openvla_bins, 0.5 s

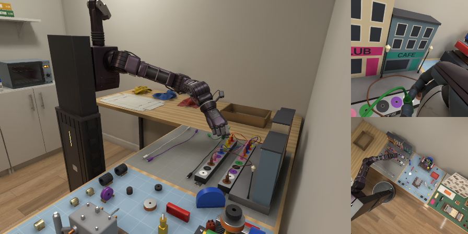R 190 75 816, 34 86 39, 22 33 -92, 2, tips 15 29 90, 15 49 92, 6 38 52, -9 36 47, -19 35 42. Base. Camera 490, 3 -94 -35

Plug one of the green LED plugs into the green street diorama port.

164 149 131 131 189 85 1 128 127 129 128 129 129 128 128 128 128 128 128 128 128 128 128 128 128
